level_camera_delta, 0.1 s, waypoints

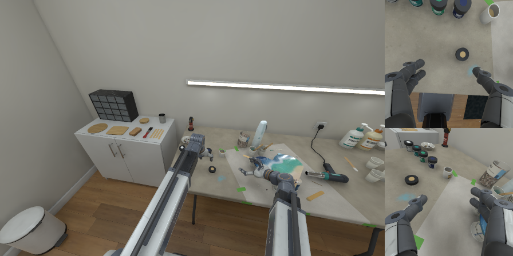R 351 671 544, -36 47 80, 81 -26 52, 84, tips 0 -51 146, 12 50 147, -12 50 147. L 68 662 574, 17 95 27, 99 -15 -7, 93, tips 0 56 145, 12 -54 147, -12 -54 147. Camera 807, 0 57 82, 100 0 0

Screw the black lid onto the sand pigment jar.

R462543558504501505506t500497500i500503500m500503500 L554550512484446494503t500502499i500498500m500498500
